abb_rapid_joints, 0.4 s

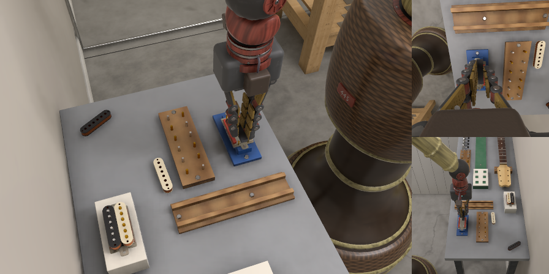R joints -9 11 31 103 -1 34 -75, 518 76 77, 0 -1 -100, 100 -9 0, 12. Torso joints 246. Camera 751 464 644, -24 -55 -80, -92 40 0
MoveAbsJ [-9.0,10.9,31.4,103.4,-0.6,34.5,-75.2], vmax, fine, tool0;
g_MoveTo 11.8;
Set_torso [246.5];

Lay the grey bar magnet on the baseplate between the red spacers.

MoveAbsJ [-6.6,10.7,32.9,104.8,-0.8,31.7,-77.5], vmax, fine, tool0;
g_MoveTo 7.2;
